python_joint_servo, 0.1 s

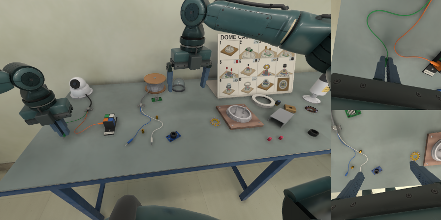R joints 112 39 -97 89 107 -97 50, 491 -192 167, 0 0 -100, 0 -100 0, 110. L joints 108 45 -114 92 103 -79 50, 499 250 40, -1 1 -100, 11 -99 -1, 6. Torso joints 263. Base. Head -14 40. Camera 112 -21 401, 74 -19 -64, -24 -97 0
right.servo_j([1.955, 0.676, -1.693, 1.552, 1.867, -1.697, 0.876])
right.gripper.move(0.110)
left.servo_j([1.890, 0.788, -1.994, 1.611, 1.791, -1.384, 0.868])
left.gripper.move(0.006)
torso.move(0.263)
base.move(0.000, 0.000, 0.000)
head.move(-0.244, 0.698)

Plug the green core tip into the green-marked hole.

left.servo_j([1.888, 0.725, -2.003, 1.562, 1.814, -1.369, 1.143])
left.gripper.move(0.000)
head.move(-0.241, 0.696)
